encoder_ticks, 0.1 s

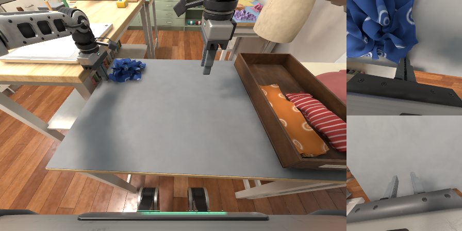R joints 107 28 -92 90 -75 96 -26, 458 -98 145, 0 0 -100, 100 -2 0, 34. L joints 97 36 -108 57 -78 79 -78, 585 304 17, 5 0 -100, -99 13 -4, 3. Torso joints 287. Base. Head 0 53. Camera 113 0 352, 61 0 -80, 0 -100 0
3262,2363,1004,3071,1193,3140,1748,34,3152,2456,814,2701,1158,2944,1165,3,287,0,0,2048,2049,2648

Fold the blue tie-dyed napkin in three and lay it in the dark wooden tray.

3262,2362,1003,3068,1193,3140,1746,34,3146,2453,813,2697,1158,2940,1164,0,286,0,0,2048,2048,2648
